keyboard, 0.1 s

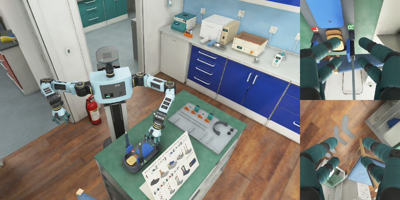R -646 1081 968, 0 100 0, 100 0 1, 37, tips 19 -27 132, 19 27 131, -19 27 131, -19 -27 131. L 1 1128 805, -28 92 -27, 67 -2 -74, 27, tips 19 21 131, 19 -22 131, -19 -22 131, -19 21 131. Base. Camera 1314, 0 67 74, 100 1 0

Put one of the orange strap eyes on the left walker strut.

L> d18 f5 w15 i1 e3 l1 x7 thumb 0 -5 -1 index 0 9 -2 middle 0 9 -2 ring 0 -8 -2
